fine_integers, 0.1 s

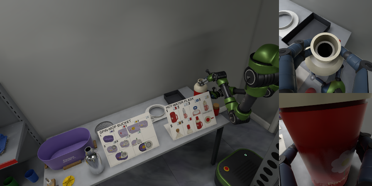R 615 64 118, 72 69 -10, 69 -72 1, 108, tips 0 -61 146, 12 64 147, -12 64 147. L 618 68 272, 70 28 -65, 37 -93 -1, 50, tips 0 34 144, 12 -33 146, -12 -33 146. Base. Camera -332 1090 1205, 74 -31 -60, -47 -87 -14
61501,6424,11823,-18776,-7610,-16944,10778,0,-6113,14564,1152,6381,14689,-1151,6370,14681,61772,6756,27195,-26717,-5001,-12192,4977,0,3371,14428,1152,-3326,14645,-1152,-3305,14603,0,0,0

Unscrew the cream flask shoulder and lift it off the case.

61558,6244,11841,-19430,-6803,-17512,9292,0,-2100,14461,1152,3151,14838,-1152,3142,14838,61941,6600,27231,-23835,-9913,-11004,3526,0,-100,13153,1152,-532,13846,-1151,-516,13806,0,-16,-3
